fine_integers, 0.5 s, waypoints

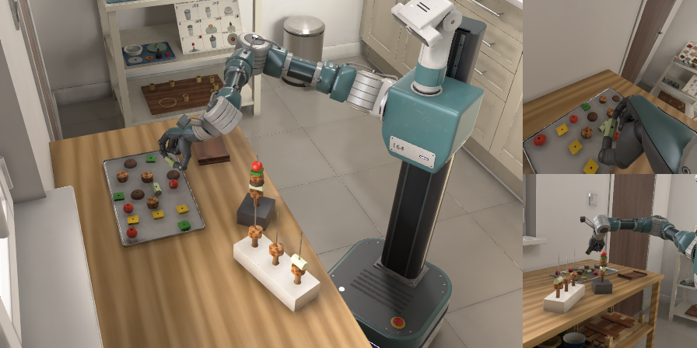R 564 -443 894, 39 -10 -92, -15 -99 4, 19, tips 17 23 106, 17 69 107, 6 45 65, -10 41 58, -22 41 53. Base. Camera 1335 469 1820, -61 -48 -63, -63 78 2
56421,-44294,89355,29989,-2094,6237,1881,1665,2321,10608,1698,6943,10719,625,4460,6546,-1029,4132,5844,-2163,4053,5303,0,0,0

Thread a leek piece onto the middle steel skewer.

55992,-32365,93740,30440,467,6476,1505,1647,2463,10518,1699,6560,10611,626,4469,6547,-1053,4157,5818,-2035,4026,5348,-1,4,0
